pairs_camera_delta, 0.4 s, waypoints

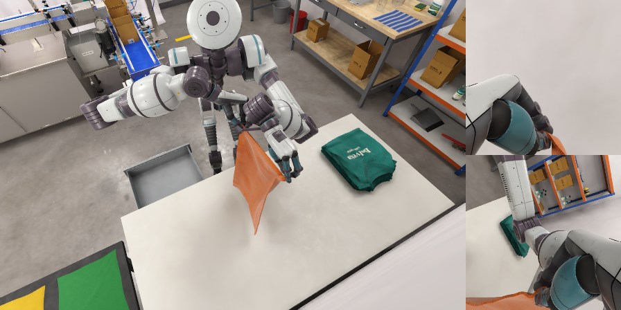R 40 -114 995, 34 87 36, 86 -44 26, 0, tips 20 47 154, 30 62 155, 7 62 154. L 189 70 856, 31 84 45, -43 -29 85, 0, tips 19 -50 153, 30 -65 156, 6 -58 151. Base. Camera 2094, -5 -59 -81

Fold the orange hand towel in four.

R: position x=+0 y=-1 z=-1 rotation rx=+0.1 ry=+0.0 rz=+0.1 grip=+1 thumb thumb_x=+6 thumb_y=+40 thumb_z=-19 index index_x=-2 index_y=-25 index_z=-13 middle middle_x=+0 middle_y=-9 middle_z=-5 | L: position x=+0 y=+0 z=+0 rotation rx=-0.1 ry=+0.0 rz=-0.1 thumb thumb_x=+7 thumb_y=-37 thumb_z=-18 index index_x=-2 index_y=+29 index_z=-14 middle middle_x=+1 middle_y=+5 middle_z=-3 | base forward=+0 left=+0 turn_left=+0.0
